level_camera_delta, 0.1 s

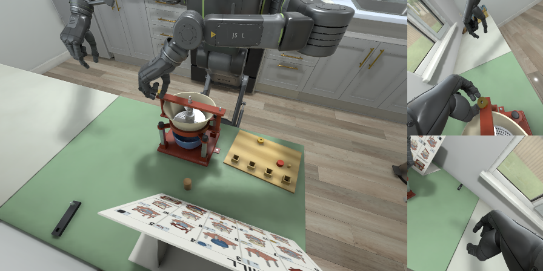R -388 332 611, 0 100 0, -33 0 -94, 16, tips 15 25 124, 15 69 125, 7 44 74, -10 40 66, -21 39 60. L -134 357 470, -1 100 -1, 100 1 2, 10, tips 10 -37 122, 23 -62 126, 7 -61 125, -10 -40 66, -22 -39 59. Base. Camera 562, 2 76 65, 100 -3 0

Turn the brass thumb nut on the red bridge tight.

R500500501500500500501t500500500i500500500m500500500r500500500l500500500 L503504505501501499518t517518503i500499500m500500501r500500500l500500500 B500500500
